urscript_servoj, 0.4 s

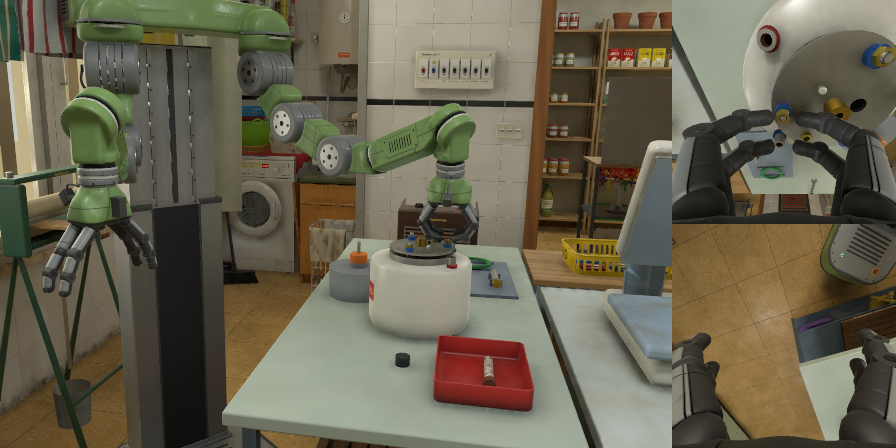R joints 23 0 73 42 64 -153 -71, 511 -379 207, 0 -1 -100, -38 92 -1, 126, tips 19 -86 139, 18 86 140, -18 86 139, -18 -86 139. L joints 9 44 10 58 100 159 134, 617 326 188, -11 15 -98, -80 -60 0, 20, tips 18 18 131, 18 -18 130, -18 -18 131, -18 18 131. Torso joints 760. Base. Camera 1479 -674 503, -76 61 -21, 62 78 1
servoj([0.3972, 0.0026, 1.2695, 0.7350, 1.1160, -2.6693, -1.2398]) # right
rq_move(0) # right
set_thumb([0.019, -0.086, 0.139]) # right
set_index([0.018, 0.086, 0.140]) # right
set_middle([-0.018, 0.086, 0.139]) # right
set_ring([-0.018, -0.086, 0.139]) # right
servoj([0.1587, 0.7618, 0.1789, 1.0169, 1.7401, 2.7711, 2.3377]) # left
rq_move(215) # left
set_thumb([0.018, 0.018, 0.131]) # left
set_index([0.018, -0.018, 0.130]) # left
set_middle([-0.018, -0.018, 0.131]) # left
set_ring([-0.018, 0.018, 0.131]) # left
set_torso([0.760])
set_base([0.000, 0.000, 0.0000])

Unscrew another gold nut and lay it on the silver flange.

set_index([0.018, 0.086, 0.139]) # right
servoj([0.1567, 0.6374, 0.2665, 1.1213, 1.9408, 2.5348, 1.6804]) # left
rq_move(214) # left
set_index([0.018, -0.019, 0.130]) # left
set_middle([-0.018, -0.018, 0.130]) # left
set_ring([-0.018, 0.018, 0.130]) # left
set_base([0.000, 0.000, -0.0002])
